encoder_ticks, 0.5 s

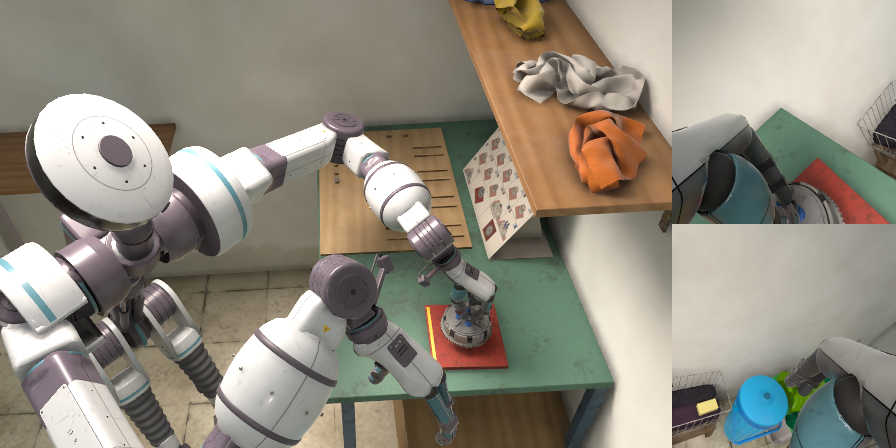R joints 108 14 -58 105 52 -114 70, 687 100 458, 0 1 -100, 100 0 0, 119, tips 21 -14 152, 30 130 154, 6 130 155. L joints -6 73 22 123 43 -69 58, 557 549 127, 0 0 -100, -89 -45 0, 0, tips 22 -45 153, 25 -71 155, 9 -55 88. Torso joints 473. Base. Camera 959 -336 1351, -50 52 -69, 75 66 -4
3281,2212,1386,3240,2636,755,2847,119,21,-14,152,30,130,154,6,130,155,1977,2884,2302,3445,2532,1266,2710,0,22,-45,153,25,-71,155,9,-55,88,473,0,0,2048

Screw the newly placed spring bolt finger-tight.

3281,2211,1386,3240,2636,755,2847,119,21,-14,152,30,130,154,6,130,155,1977,2883,2301,3445,2532,1266,2710,0,19,-57,150,29,-58,151,9,-55,87,473,0,0,2048
